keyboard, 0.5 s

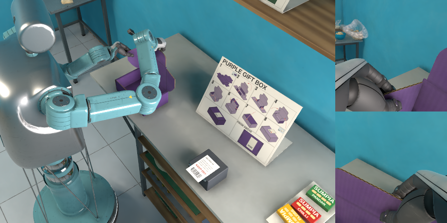R -71 1050 1313, -21 94 28, 80 0 61, 0, tips 16 41 124, 22 52 125, 4 53 125. L -189 1119 1398, 74 64 20, 26 0 -97, 0, tips 15 -41 124, 20 -53 125, 6 -54 125. Base. Camera 2091, -1 74 67, 100 1 0

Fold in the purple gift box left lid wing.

L> d1 s5 q5
